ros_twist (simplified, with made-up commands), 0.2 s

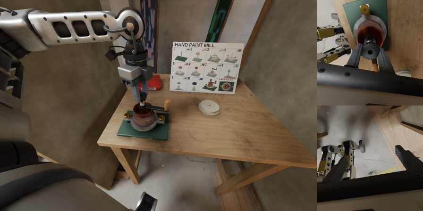R 269 -380 155, 0 0 -100, 0 -100 0, 110. L 374 225 177, 0 0 -100, 99 -10 0, 36. Base. Head 25 42. Camera 116 35 412, 67 31 -67, 42 -91 0

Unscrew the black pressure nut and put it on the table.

right_twist: {linear: {x: 0.000, y: 0.000, z: 0.000}, angular: {x: 0.00, y: 0.00, z: 0.00}}
right_gripper: {position: 0.110}
left_twist: {linear: {x: -0.003, y: -0.002, z: 0.013}, angular: {x: 0.00, y: 0.00, z: 0.70}}
left_gripper: {position: 0.024}
cmd_vel: {linear: {x: 0.000, y: 0.000}, angular: {z: 0.00}}
head: {pan: 0.00, tilt: 0.00}
